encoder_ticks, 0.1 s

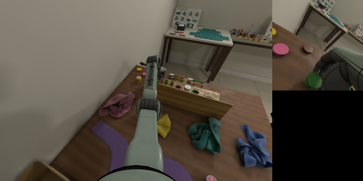R joints 9 59 46 -19 -73 30, 887 -170 44, 0 0 -100, 78 -63 0, 40, tips 19 25 148, 31 85 150, 8 83 149, -13 49 74. Torso joints 481. Base. Head 0 44. Camera 112 0 666, 72 0 -70, 0 -100 0
2147,2721,2573,1835,1216,2393,40,19,25,148,31,85,150,8,83,149,-13,49,74,481,0,0,2048,2049,2550

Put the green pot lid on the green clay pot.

2141,2714,2642,1838,1154,2377,25,22,51,142,29,70,147,8,72,145,-13,50,71,481,0,0,2048,2049,2550
